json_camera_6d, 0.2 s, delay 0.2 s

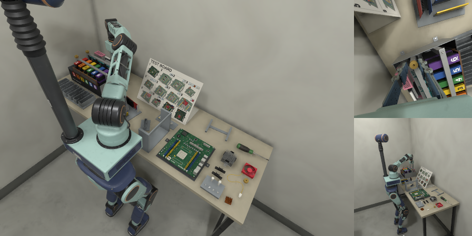R -420 -368 1402, -11 67 73, -66 50 -56, 35. Base. Camera 1009, 11 -67 -73
{"arm": {"position": [-0.420, -0.368, 1.402], "rotation": [0.744, 0.543, -0.389, -0.659, 0.504, -0.557], "gripper": 0.035}, "base": [0.000, 0.000, 0.000]}

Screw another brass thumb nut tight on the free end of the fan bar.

{"arm": {"position": [-0.421, -0.367, 1.402], "rotation": [0.871, 0.420, -0.257, -0.480, 0.610, -0.630], "gripper": 0.035}, "base": [0.000, 0.000, 0.000]}
